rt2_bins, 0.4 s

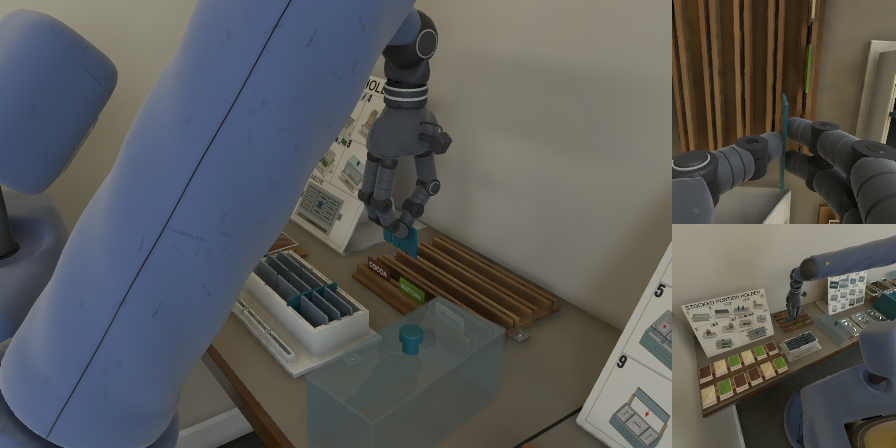R 543 205 106, 0 1 -100, -95 -30 0, 0, tips 0 -11 175, 15 9 177, -15 9 177. Base. Camera 234 -607 518, 23 87 -44, 97 -25 -1

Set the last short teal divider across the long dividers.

0 89 126 135 129 133 42 255 128 128 128 128 128 128 128 128 128 128 128 128
